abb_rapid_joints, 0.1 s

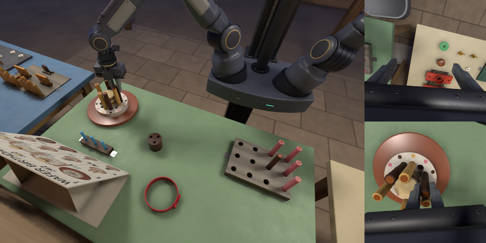R joints 46 28 -14 86 -5 49 -68, 307 -605 125, 0 0 -100, -21 98 0, 17. L joints 17 3 -15 104 -18 64 -25, 331 438 265, 0 0 -100, 0 100 0, 110. Torso joints 579. Base. Camera 813 -168 659, -61 -16 -78, -28 96 3
T_ROB_R: MoveAbsJ [46.2,27.8,-14.2,86.5,-4.9,49.5,-67.6], vmax, fine, tool0;
T_ROB_R: g_MoveTo 17.1;
T_ROB_L: MoveAbsJ [16.8,2.6,-14.6,104.0,-18.3,64.0,-24.7], vmax, fine, tool0;
T_ROB_L: g_MoveTo 110.0;
Set_torso [579.0];
Set_base [0.0,0.0,0.0];

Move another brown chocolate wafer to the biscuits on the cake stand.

T_ROB_R: MoveAbsJ [46.3,28.0,-14.2,86.5,-4.9,49.2,-67.6], vmax, fine, tool0;
T_ROB_R: g_MoveTo 32.1;
Set_base [0.2,0.0,0.0];
